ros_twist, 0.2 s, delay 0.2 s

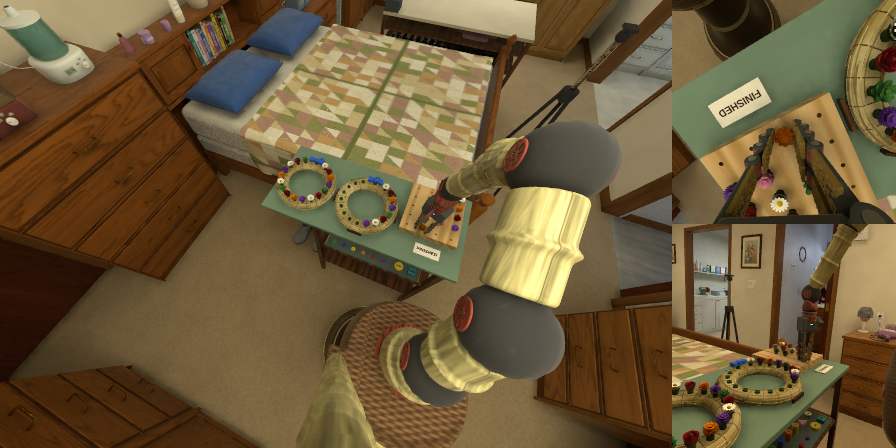R 536 -42 858, 0 0 -100, 55 83 0, 29. Base. Camera 39 208 1717, 43 12 -89, 26 -97 0

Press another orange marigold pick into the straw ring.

twist: {linear: {x: 0.000, y: 0.001, z: 0.049}, angular: {x: 0.00, y: 0.00, z: 0.00}}
gripper: {position: 0.023}
cmd_vel: {linear: {x: 0.000, y: 0.000}, angular: {z: 0.00}}
